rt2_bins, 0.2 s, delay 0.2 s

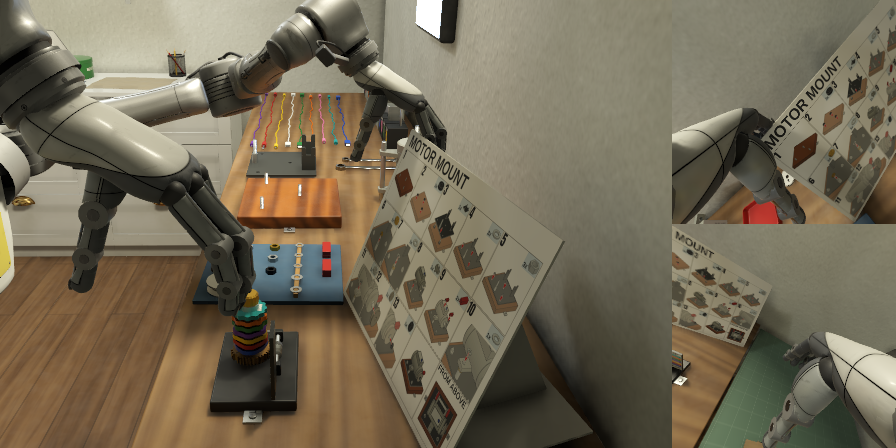R 589 -342 303, 0 0 -100, 100 0 0, 104, tips 9 -10 133, 25 112 135, 7 113 135, -11 113 131. L 753 187 245, -1 0 -100, -100 0 1, 104, tips 9 10 133, 25 -112 135, 6 -113 135, -11 -113 131. Base. Camera 774 -746 536, -11 91 -40, 99 13 2

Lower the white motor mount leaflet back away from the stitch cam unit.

0 128 128 128 128 128 128 0 128 128 128 128 128 128 128 128 128 128 128 128 138 131 128 128 128 128 0 128 128 128 127 129 128 128 128 128 128 128 128 128 128 128
